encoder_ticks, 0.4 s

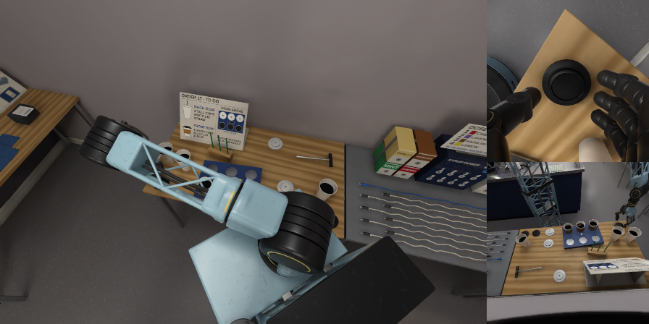R joints -37 82 -22 75 44 31 4, 751 287 63, 3 0 -100, 98 -17 3, 70, tips 0 -48 176, 30 45 178, 0 45 178, -30 45 178. Torso joints 839. Base. Camera 1 169 1176, 47 -26 -84, -49 -87 0
1626,2976,1794,2900,2554,2397,2093,70,0,-48,176,30,45,178,0,45,178,-30,45,178,839,0,0,2048

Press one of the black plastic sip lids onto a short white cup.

1630,2983,1802,2896,2552,2383,2093,70,0,-49,176,30,45,178,0,45,178,-30,45,178,839,0,0,2048
